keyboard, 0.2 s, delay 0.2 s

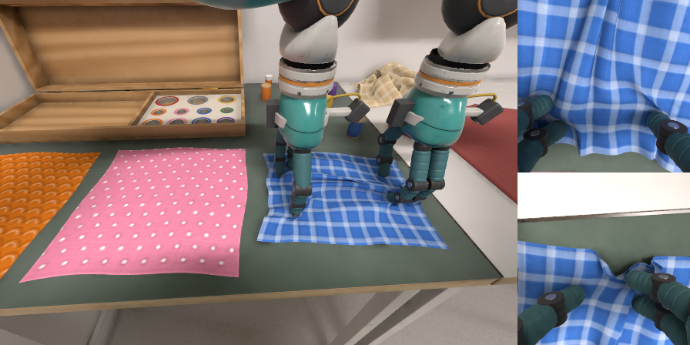R 213 247 258, 1 100 0, 5 0 -100, 36, tips 0 -25 145, 12 26 145, -12 31 146. L 50 245 250, -1 100 0, 6 0 -100, 74, tips 0 46 149, 12 -51 149, -12 -39 149. Base. Head -3 42. Camera 264, 0 67 74, 100 0 0

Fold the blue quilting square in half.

R> z19 thumb 0 3 1 index 0 -7 0 middle 0 -5 0 L> s1 z47 thumb 0 -12 4 middle 0 1 0
